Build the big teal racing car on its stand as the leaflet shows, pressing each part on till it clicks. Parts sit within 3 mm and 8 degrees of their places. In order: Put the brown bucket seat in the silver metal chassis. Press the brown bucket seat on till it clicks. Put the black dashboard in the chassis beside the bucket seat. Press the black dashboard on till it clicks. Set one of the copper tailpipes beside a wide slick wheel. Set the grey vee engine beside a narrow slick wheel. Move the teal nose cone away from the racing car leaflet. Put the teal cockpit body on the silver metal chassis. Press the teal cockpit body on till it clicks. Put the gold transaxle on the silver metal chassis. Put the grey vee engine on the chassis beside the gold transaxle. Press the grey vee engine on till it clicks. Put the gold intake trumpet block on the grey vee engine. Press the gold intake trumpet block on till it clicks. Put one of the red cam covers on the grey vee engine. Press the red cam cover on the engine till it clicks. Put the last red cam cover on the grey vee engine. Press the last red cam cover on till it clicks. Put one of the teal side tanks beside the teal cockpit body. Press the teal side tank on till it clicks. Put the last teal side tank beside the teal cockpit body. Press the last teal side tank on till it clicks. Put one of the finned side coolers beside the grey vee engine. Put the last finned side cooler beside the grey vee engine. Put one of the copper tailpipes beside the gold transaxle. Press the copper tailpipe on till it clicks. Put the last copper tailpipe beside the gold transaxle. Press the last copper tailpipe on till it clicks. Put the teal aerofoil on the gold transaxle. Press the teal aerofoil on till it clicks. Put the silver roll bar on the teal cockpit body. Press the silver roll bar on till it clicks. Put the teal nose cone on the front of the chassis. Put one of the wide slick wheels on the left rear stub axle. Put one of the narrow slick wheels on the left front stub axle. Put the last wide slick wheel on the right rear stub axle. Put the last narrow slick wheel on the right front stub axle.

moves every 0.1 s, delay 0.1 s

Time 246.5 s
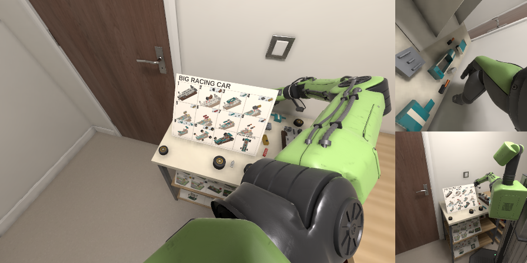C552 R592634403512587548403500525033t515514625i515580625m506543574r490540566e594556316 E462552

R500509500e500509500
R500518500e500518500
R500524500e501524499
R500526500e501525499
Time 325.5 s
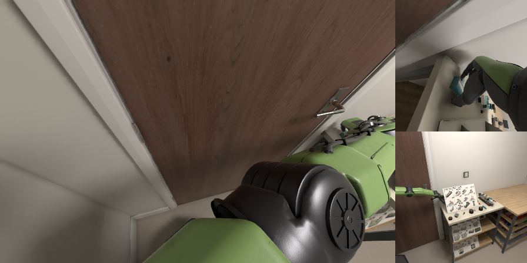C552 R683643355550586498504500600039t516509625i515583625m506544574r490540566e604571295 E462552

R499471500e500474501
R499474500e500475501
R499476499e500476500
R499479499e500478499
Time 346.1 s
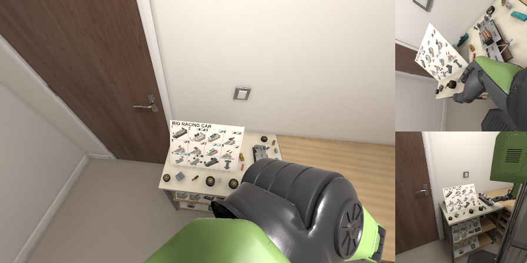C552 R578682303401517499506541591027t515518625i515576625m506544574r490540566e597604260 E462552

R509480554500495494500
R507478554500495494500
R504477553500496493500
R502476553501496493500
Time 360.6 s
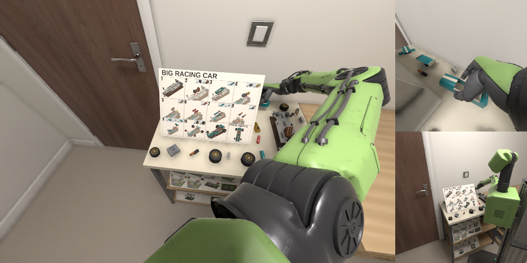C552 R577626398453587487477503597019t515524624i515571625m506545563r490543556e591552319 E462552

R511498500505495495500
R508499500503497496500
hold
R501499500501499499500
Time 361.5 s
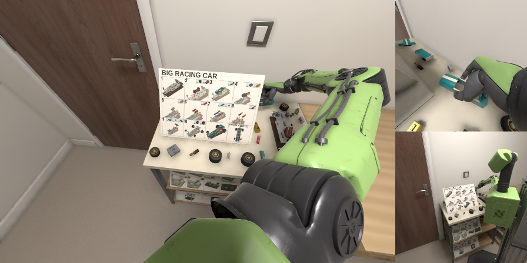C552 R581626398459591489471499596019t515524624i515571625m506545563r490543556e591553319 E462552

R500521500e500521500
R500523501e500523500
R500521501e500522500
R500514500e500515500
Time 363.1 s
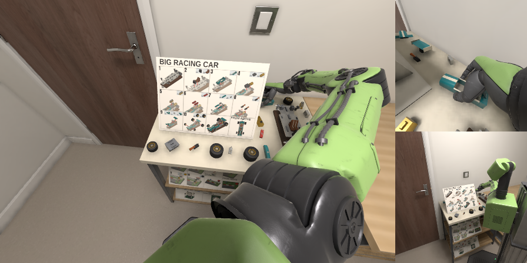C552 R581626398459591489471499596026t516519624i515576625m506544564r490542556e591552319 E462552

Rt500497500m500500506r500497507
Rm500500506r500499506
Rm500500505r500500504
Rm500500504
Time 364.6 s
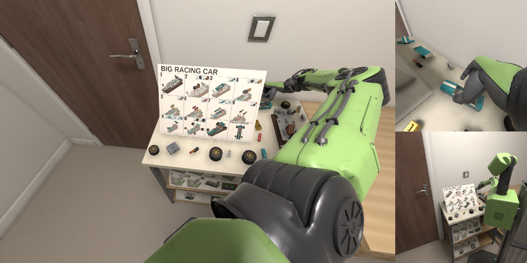C552 R581625399459591489471499596030t515516624i515577625m506544574r490540566e591551319 E462552

R500475499e500477500
R500476499e500477500
R499476499e500477500
R499477499e500477500
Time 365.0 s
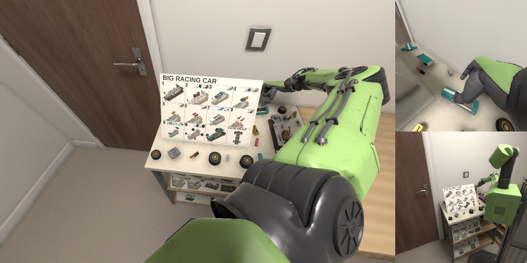C552 R581625399459590489471499596030t515516624i515577625m506544574r490540566e591551319 E462552

R500481499e501479499
R500488499e501485499
Re501494499
hold
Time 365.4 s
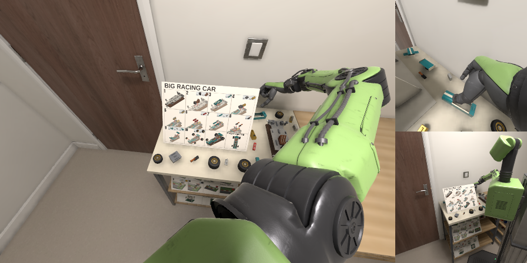C552 R581626398459591489471499596030t515516624i515577625m506544574r490540566e591552319 E462552

hold
hold
hold
Ri500501501m500500501
Rt499495501i501507502m499500509
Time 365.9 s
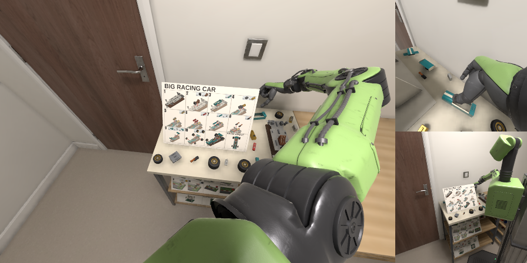C552 R581626399459591489471499596030t515516624i515577625m506544574r490540566e591552319 E462552

Rt499486501i504517501m498508528
Rt500477500i506520500m499535546
Rt500478497i506518498m500557540
Rt501485497i505513497m500547523
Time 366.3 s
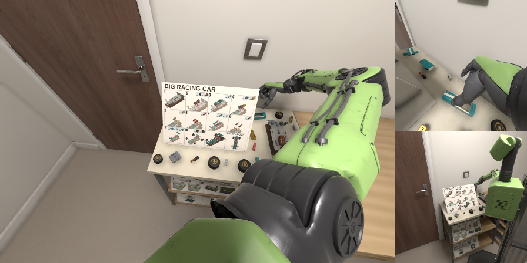C552 R581626399459591489471499596067t515498626i520597627m504561614r490540566e591552319 E462552

Rt500494498i503506498m502529504
Rm501514500
hold
hold
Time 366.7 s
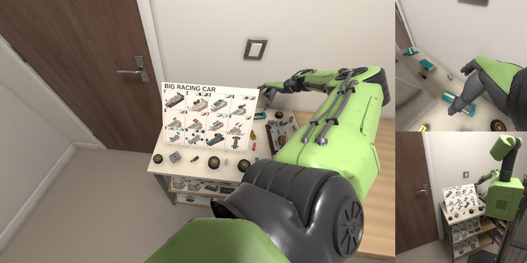C552 R581626399459591489471499596096t515488623i523602625m506604626r490540566e591552319 E462552

hold
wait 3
R501506500500502498500t500512502i500495500m500493500
R503513501500504496500t500517502i500490500m500488500
R505520502501507493500t500516501m500489500
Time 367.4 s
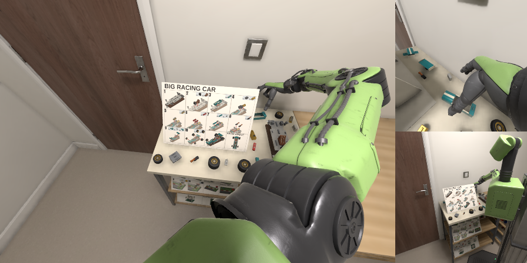C552 R581628399461591490473499596092t515494624i523598627m506603626r490540566e591552319 E462552

R507523502501508492500t500511500m500489500
R507522501501508492500t500510500i501494499m500489500
R506518500501506493500t500506500i501490500m500488500
R504513499501505494500t500505500i500489500m500490500
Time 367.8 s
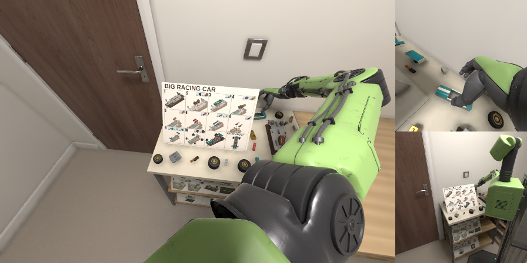C552 R584637399470595495483500599064t515510625i524589626m506588626r490540566e591553319 E462552

R503509499501503496500t500503500i500496500m500495500
Rt500499500m500499500
R501502500500501499500t500505499i500498499m500497499r500500499
Rt500501500i500498500m500499500r500499500
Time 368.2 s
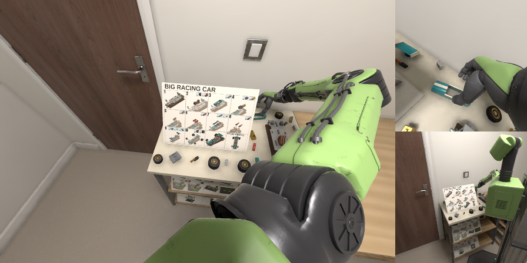C552 R586640399474596497487500599054t515512625i524582626m506581626r490540566e591553319 E462552

Rt500506500i500496500m500496500r500500499
Rt500499500i500499500m501500500r500500501
hold
Ri500501500
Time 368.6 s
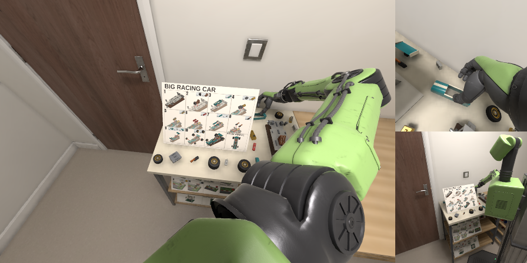C552 R586640399474597497488500599049t515515624i524579625m507579625r490540566e591553319 E462552

Rm500501500
hold
hold
R499500499
R499501498
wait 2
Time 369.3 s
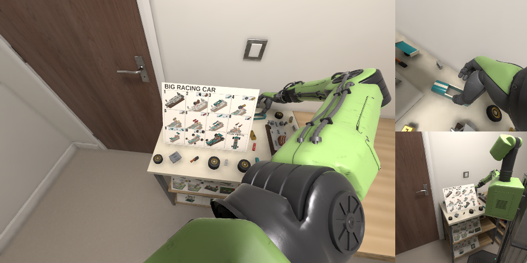C552 R585641399474597497488500599051t515514624i524580625m507580625r490540566e592553319 E462552

hold
R499501500
R499505500e500507500
R500513500e500515500
R501521500e500521500
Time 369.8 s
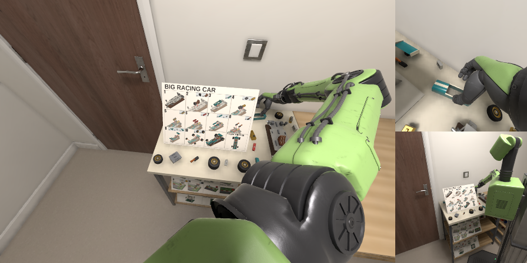C552 R585641399474597497488500599051t515514624i524580625m507580625r490540566e592554319 E462552

R500525501e501524499
R500524501e500524500
R500519501e500522500
R500510500e500514500
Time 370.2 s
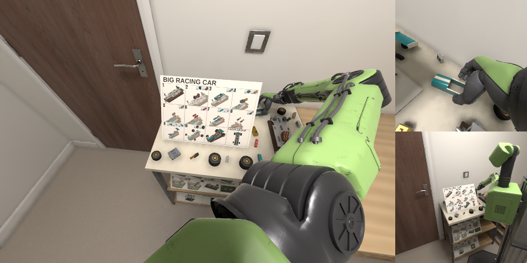C552 R585641399474597497488500599051t515514624i524580625m507580625r490540566e592554319 E462552

R499503500e500505500
hold
hold
hold
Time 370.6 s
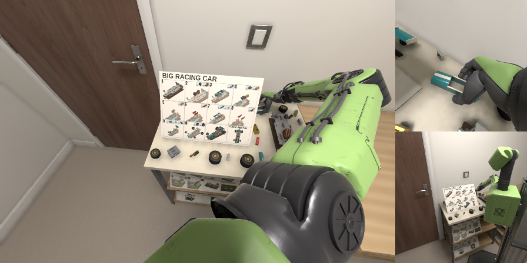C552 R585641399474597497488500599051t515514624i524580625m507580625r490540566e592553319 E462552

Rt500501500i500499500m500499500
Rt500505500i500495500m500495500
hold
Rt500505500i500495500m500495500
Rt500504500i500495500m500495500
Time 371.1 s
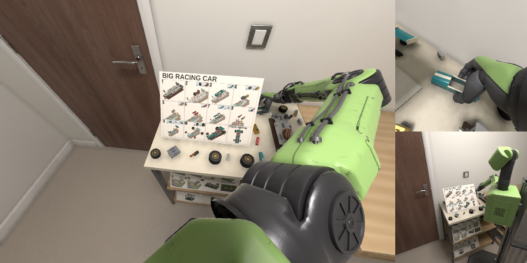C552 R585641399474597497488500599041t515519624i524575625m507575625r490540566e592553319 E462552

Rt500504500i500495500m500495500
Ri500495500m500495500
Rt500504500i500495500m500495500
Rt500504499i500498499m500498499r500500499
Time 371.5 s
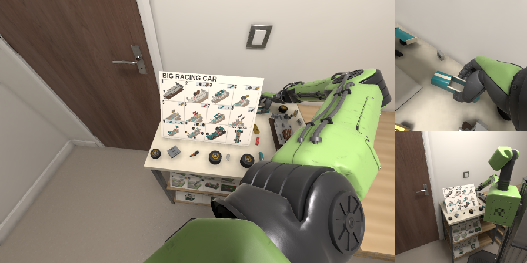C552 R585641399474597497488500599034t515521625i524570626m507570626r490540566e592553319 E462552

Rt501512497i499495498m499496498r500500497
Rt502520495i499492498m499493497
Rt502520495i499491498m499492497r500500497
Ri499490498m500491497r500500497
hold
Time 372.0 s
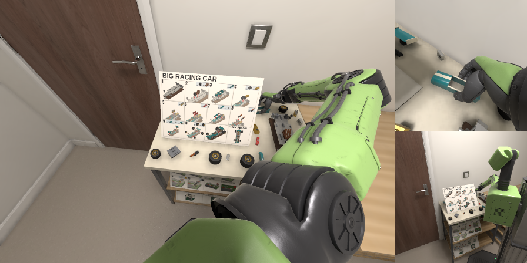C552 R585641399474597497488500599032t515523624i524570625m506570625r490540563e592553319 E462552

Rr500500497
Rr500500497
R500497500
R500491500r500501497e500492500
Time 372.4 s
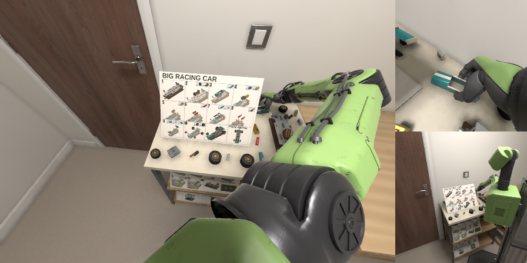C552 R585641399474597497488500599032t515523624i524570625m506570625r490540559e592553319 E462552

R500482500e500484500
R500475499e500478500
R499470499r500501499e499476501
R499471499e499476501
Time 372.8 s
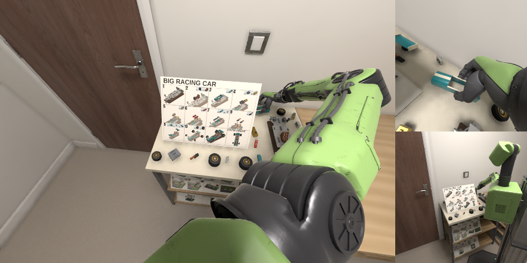C552 R586640399474596496487500599032t515523624i524570625m506570625r490542557e591553319 E462552

R499473498e500477500
R500475498e500477500
R500476498e501478499
R499480498e501479498
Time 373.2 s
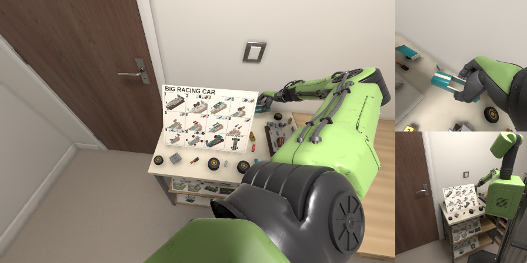C552 R586640399474596496487500599032t515523624i524570625m506570625r490542556e591553319 E462552

R499488498e502486498
R499496499500500500500
R500500500
hold
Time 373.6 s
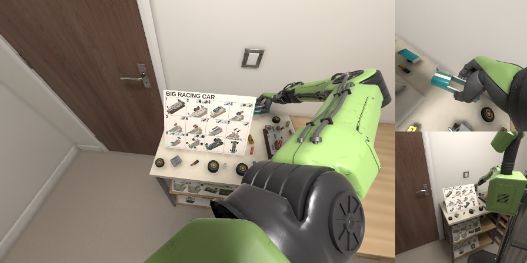C552 R585641399474597497488500599032t515523624i524570625m506570625r490542556e592553319 E462552

hold
hold
B497500494
B490500480
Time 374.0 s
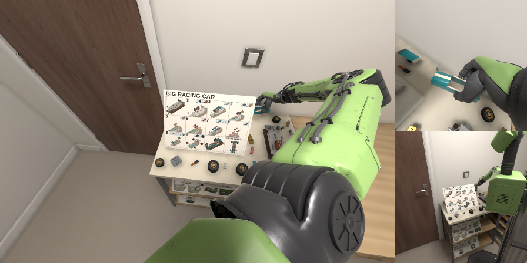C552 R585641399474597497488500599032t515523624i524570625m506570625r490542556e592553318 E462552

R502500499 B480501461
R504499497 B473501445
R505498496 B469502438
R502498498 B469502438
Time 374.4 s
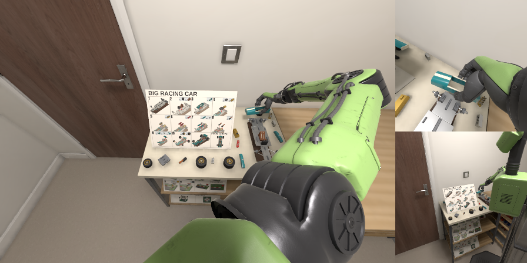C552 R586641399474597497488500599032t515523624i524570625m506570625r490542556e591553319 E462552

B473501447
B481501464
R496500502 B491500483
hold
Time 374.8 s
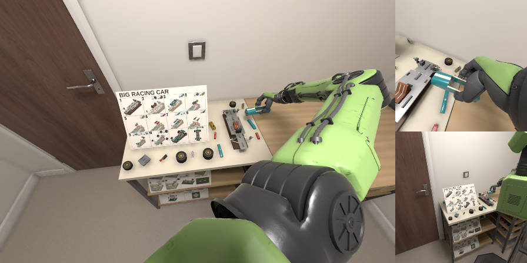C551 R586641399474596497488500599032t515523624i524570625m506570625r490542556e591554319 E462552

R495500503
hold
Rt501519496r500501499
hold
